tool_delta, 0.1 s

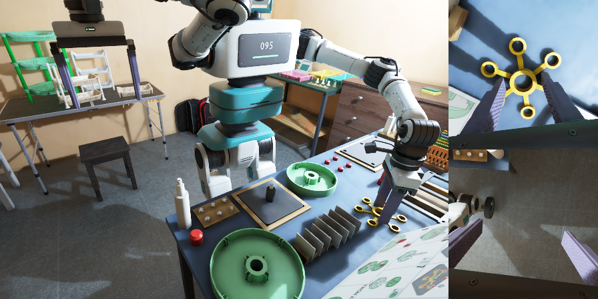R -284 176 551, 0 100 0, -89 0 -45, 128. L 465 500 495, 0 100 0, 34 0 94, 58. Base. Camera 517, 0 50 86, 100 0 0

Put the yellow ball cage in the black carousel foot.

L500500500500499500474 B500500500
